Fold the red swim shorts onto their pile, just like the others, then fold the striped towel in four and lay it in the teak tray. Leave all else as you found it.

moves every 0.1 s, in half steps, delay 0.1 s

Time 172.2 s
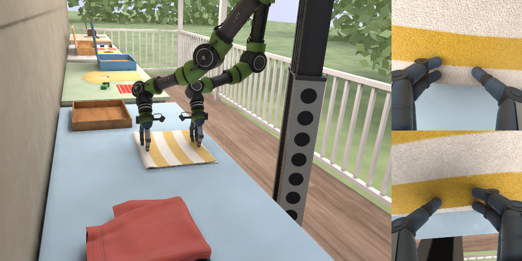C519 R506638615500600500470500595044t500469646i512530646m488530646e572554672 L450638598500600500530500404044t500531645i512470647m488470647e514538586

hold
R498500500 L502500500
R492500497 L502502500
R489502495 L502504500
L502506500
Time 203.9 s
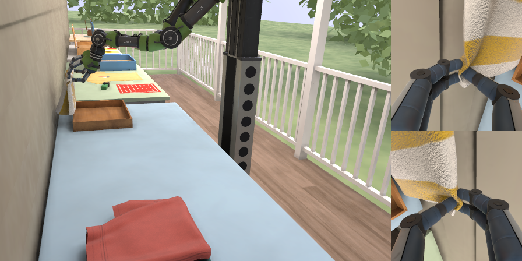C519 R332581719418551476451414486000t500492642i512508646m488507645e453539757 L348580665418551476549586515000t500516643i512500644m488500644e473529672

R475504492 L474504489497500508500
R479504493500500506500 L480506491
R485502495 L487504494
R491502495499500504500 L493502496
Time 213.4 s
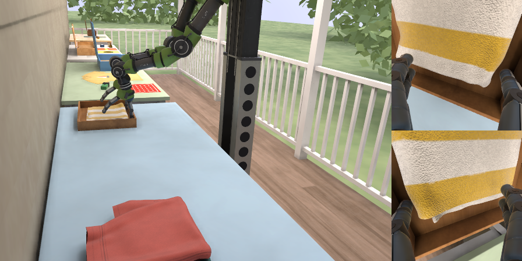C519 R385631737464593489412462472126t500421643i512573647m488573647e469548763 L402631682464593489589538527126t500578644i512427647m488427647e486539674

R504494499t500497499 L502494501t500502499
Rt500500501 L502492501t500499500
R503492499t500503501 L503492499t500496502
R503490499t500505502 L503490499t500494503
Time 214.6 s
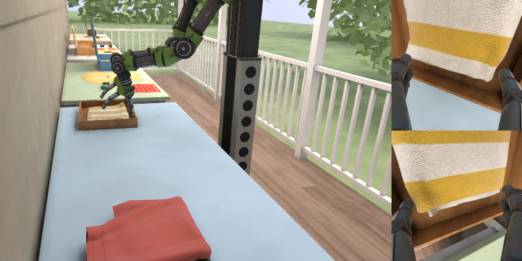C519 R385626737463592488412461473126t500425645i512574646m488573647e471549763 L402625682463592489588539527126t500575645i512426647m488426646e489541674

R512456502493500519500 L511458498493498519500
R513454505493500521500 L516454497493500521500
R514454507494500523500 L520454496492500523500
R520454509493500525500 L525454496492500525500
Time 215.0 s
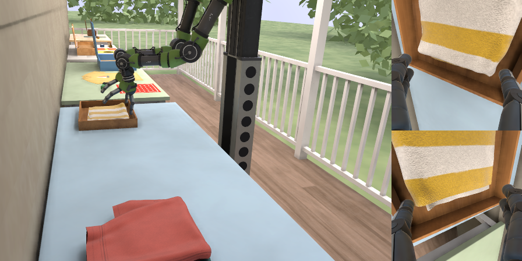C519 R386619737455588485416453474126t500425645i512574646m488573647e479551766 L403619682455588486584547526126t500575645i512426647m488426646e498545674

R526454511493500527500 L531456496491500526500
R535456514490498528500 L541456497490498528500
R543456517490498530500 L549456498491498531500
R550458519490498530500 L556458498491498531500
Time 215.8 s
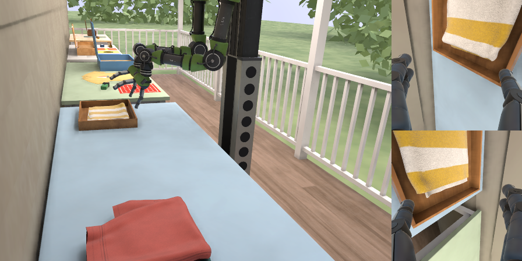C519 R396606742431569478434428479126t500425646i512574646m488573647e506554774 L415606681431569478566572521126t500575645i512426647m488426646e526553670

R558476522492500523500 L563476503492500523500
R558480522493500521500 L563480503493500521500
R556482521493500519500 L563482503493500519500
R554486521494500517500 L558486503494500517500
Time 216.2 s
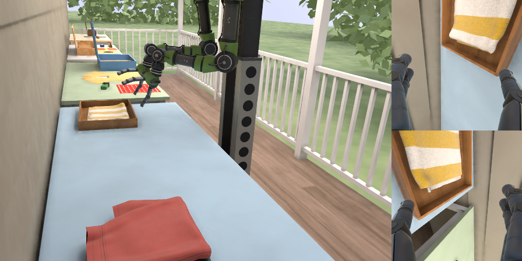C519 R406602745423558475445419482126t500425646i512574646m488573647e525551779 L426601681423558475555581517126t500575645i512426647m488426646e543554666

R549488519495500515500 L554490502497500516500
R543492515497500514500 L547492504497500514500
R536494512498500512500 L542494502496500511500
R530496510497500509500 L533496503497500509500
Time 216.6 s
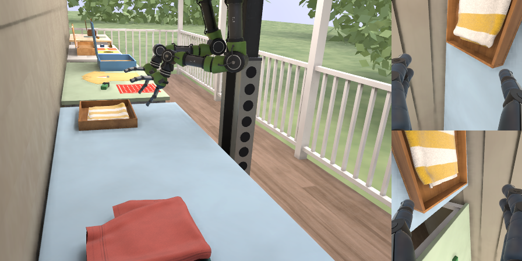C519 R413600748419551473451414485126t500425646i512574646m488573647e533548780 L433599681418551474549586516126t500575645i512426647m488426646e551553663

R523498508497500508500 L523498501497500508500
R515500505 L515498501
hold
hold
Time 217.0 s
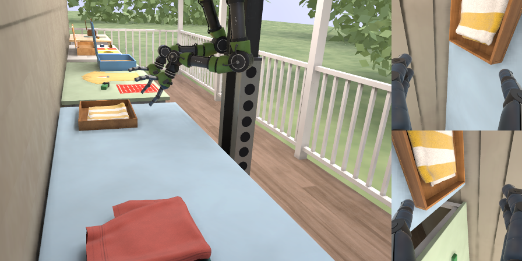C519 R417599749416547473455412486126t500425646i512574646m488573647e538546781 L437599682416547473545588514126t500575645i512426647m488426646e555552660

hold
hold
R500502500 L500504500
R500506500 L500508500
R498514499 L498516499
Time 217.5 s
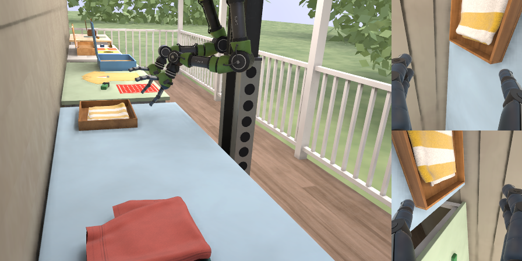C519 R417599750416547473455412486126t500425646i512574646m488573647e539545781 L438599682416547473545588514126t500575645i512426647m488426646e555552660

R498520499 L498522499
R496528499 L494530498
R492534497 L492536497
R489540496 L489542496
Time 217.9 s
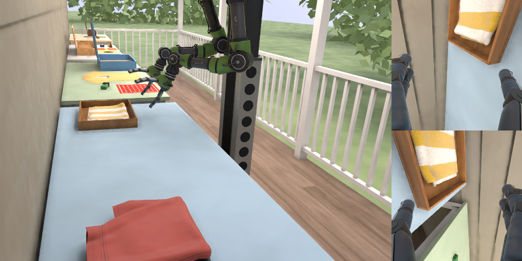C519 R416602749416547473455412486126t500425646i512574646m488573647e538546781 L437602682416547473545588514126t500575645i512426647m488426646e555552660

R487544495 L487546495
R485546495 L485548495
R481548493 L483550494
R477548492 L481548493
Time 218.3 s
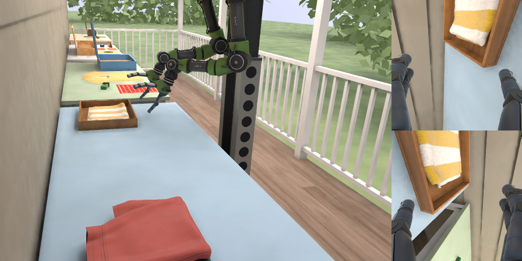C519 R414610749416547473455412486126t500425646i512574646m488573647e534548780 L435610681416547472545588514126t500575645i512426647m488426646e552552662

R474548491 L479546493
R472540490 L477540492
R472534490 L475532492
R474524491 L475524492
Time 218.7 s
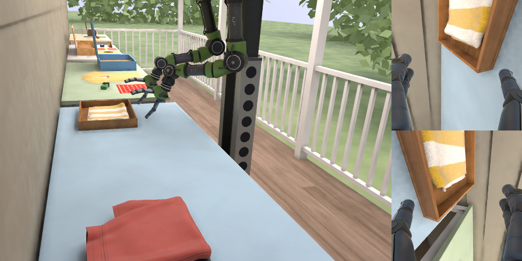C519 R410616747416547473455412486126t500425646i512574646m488573647e529549779 L432617680416547473545588514126t500575645i512426647m488426646e549553664

R475516492 L475516492
R475508492 L477510492
R477506492 L477506492
R479502493 L479502495
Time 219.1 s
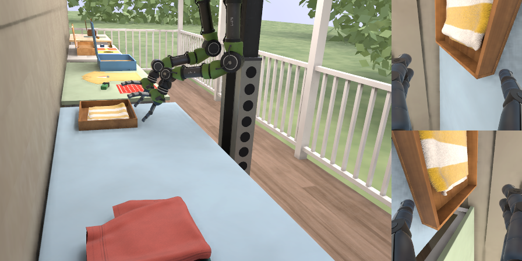C519 R406620746416547473455412486126t500425646i512574646m488573647e524551778 L428620678416547473545588514126t500575645i512426647m488426646e545553665

R481502493 L481502493
R483500494 L483500494
R485500495 L485500495
R485498495 L487498495
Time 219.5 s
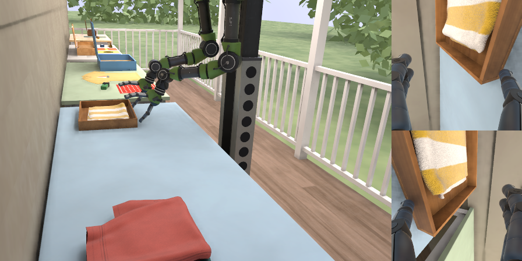C519 R402620745416547473455412486126t500425646i512574646m488573647e521552778 L424621677416547473545588514126t500575645i512426647m488426646e542554666

R485498495 L487498495
R483498494 L485498495
R481498493t500502501 L485500495
R481498493t500503501 L483500494
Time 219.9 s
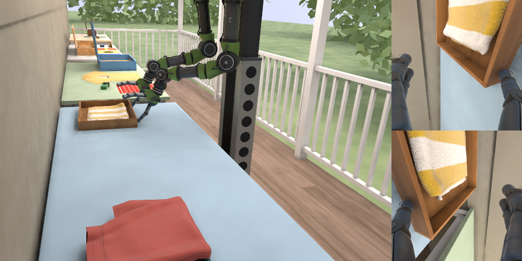C519 R400620744416548473455412485126t500423645i512574646m488573647e518552777 L422620677416547473545588514126t500575645i512426647m488426646e540554667

R481498493t500504501 L483500494
R481500493t500505502 L483498494
R481498493 L485500495
R483498494t500504502 L487500495
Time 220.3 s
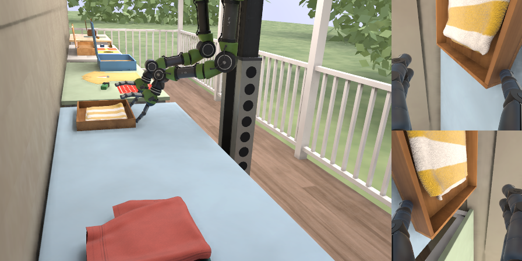C519 R397620743417548473455412485126t500424645i512574646m488573647e516553776 L419620676416547473545588514126t500576645i512426647m488426646e538554668

R485498495 L487498495t500499501
R487498495 L489498496
R489498496 L489498496
R491498497 L491498495
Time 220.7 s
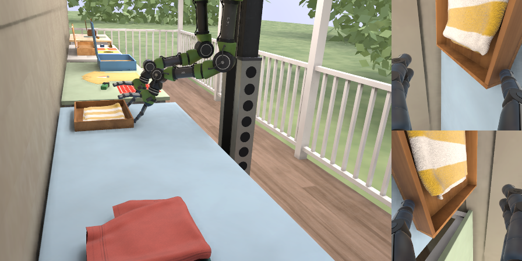C519 R394620742416547473455412485126t500425646i512574646m488573647e513553776 L416621675416547473545588514126t500576645i512426647m488426646e535554668

R492498497 L493498496t500498501
R494498498
L498500499
Lt500498500
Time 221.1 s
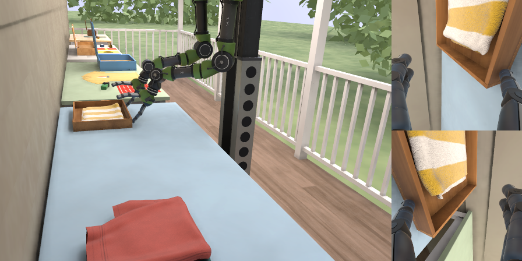C519 R393620742416547473455412486126t500426646i512574646m488573647e512553775 L415621674416547473545588514126t500575646i512426647m488426646e535554669

hold
hold
Rt500501500
hold
R503500499 Lt500501500
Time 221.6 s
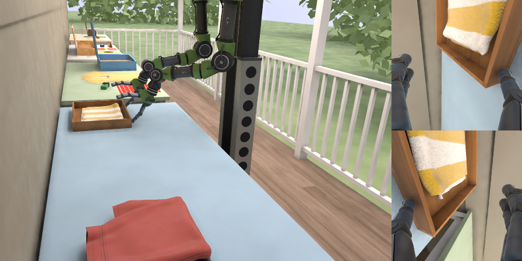C519 R393620742416547473455412486126t500427646i512574646m488573647e512553775 L415621674416547473545588514126t500574646i512426647m488426646e534554669

Rt500499500
R504498499
R504498499
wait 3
R508498503t500499499 L508498503
R513498505 L515496505
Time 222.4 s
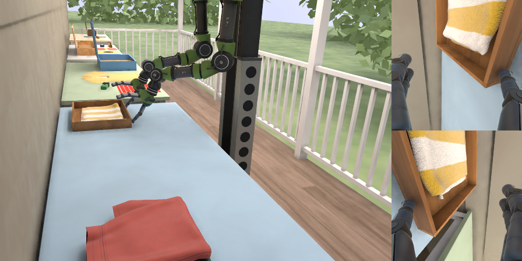C519 R393620742416547473455412486126t500426646i512574646m488573647e512553775 L415621674416547473545588514126t500575646i512426647m488426646e535554669

R527494507 L527494507
R538490511 L538490511
R550486515 L550486513
R557480518 L557480518
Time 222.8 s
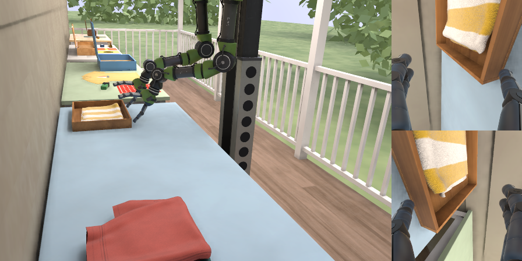C519 R396620743416547473455412486126t500425645i512574646m488573647e515553776 L418620675416547473545588514126t500575646i512426647m488426646e537554668

R559472518 L559474518
R557466518 L557466518
R554460516 L554460516
R550456515 L550456515
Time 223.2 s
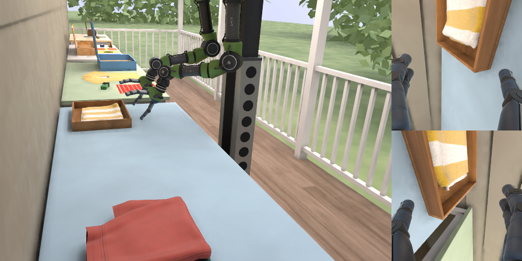C519 R405616746416547473455412486126t500425645i512574646m488573647e524551778 L427616678416547473545588514126t500575646i512426647m488426646e545553665

R546452514 L546452514
R542448512 L542448512
R538448511 L538450513
R532452511 L532452511
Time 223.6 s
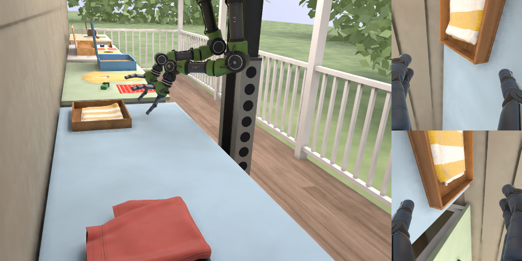C519 R413608748416547473455412486126t500425645i512574646m488573647e535547781 L435608681416547473545588514126t500575646i512426647m488426646e553552661

R525462508 L525462508
R515472505 L516472503
R509484503 L510484501
hold
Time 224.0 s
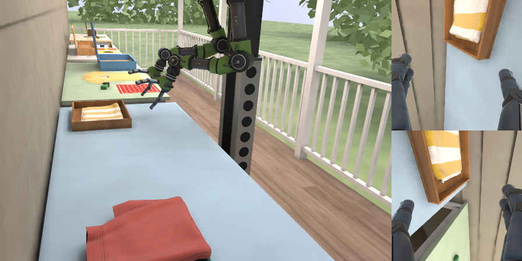C519 R417603749416547473455412486126t500425645i512574646m488573647e538546781 L439603682416547473545588514126t500575646i512426647m488426646e556552660

hold
hold
hold
hold
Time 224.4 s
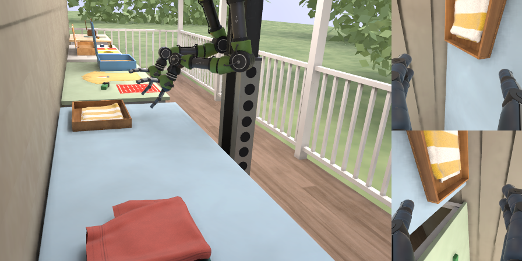C519 R417602750416547473455412486126t500425645i512574646m488573647e539545781 L439602682416547473545588514126t500575646i512426647m488426646e556551659

hold
hold
hold
hold
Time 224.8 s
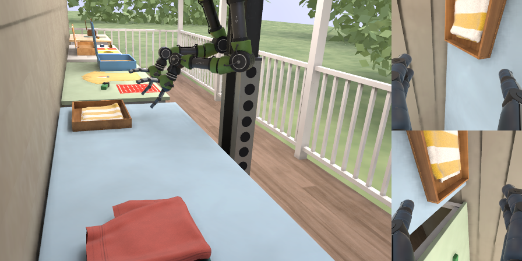C519 R417602750416547473455412486126t500425645i512574646m488573647e539545781 L439602682416547473545588514126t500575646i512426647m488426646e556551659

hold
hold
hold
hold
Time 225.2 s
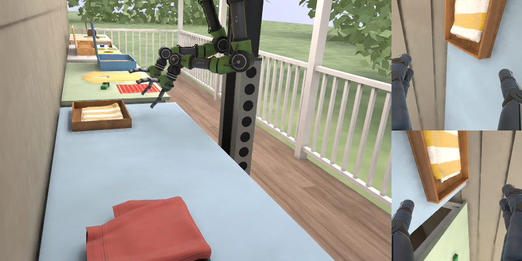C519 R417602750416547473455412486126t500425645i512574646m488573647e539545781 L439602682416547473545588514126t500575646i512426647m488426646e556551659

done
